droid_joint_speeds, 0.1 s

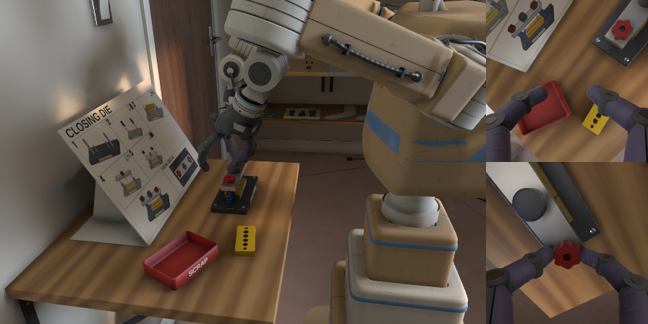R joints 117 -8 -130 78 -52 32 -147, 431 -69 870, 0 0 -100, 82 -57 0, 25, tips 0 -21 146, 0 20 146. L joints 120 29 -106 127 -69 -9 -135, 421 161 951, 45 -14 -88, -73 -63 -27, 40, tips 0 29 146, 0 -28 147. Torso joints 438. Base. Camera 211 862 1301, 20 -88 -43, -98 -20 -4

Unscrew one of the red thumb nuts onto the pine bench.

[-0.03, 0.01, 0.06, -0.03, -0.09, -0.02, 0.28, 0.82, 0.000, -0.030, 0.010, 0.000, 0.041, 0.011, 0.00, 0.00, 0.00, 0.00, 0.00, 0.00, 0.00, 0.68, 0.000, 0.000, 0.000, 0.000, 0.000, 0.000, 0.000, 0.000, 0.000, 0.00]
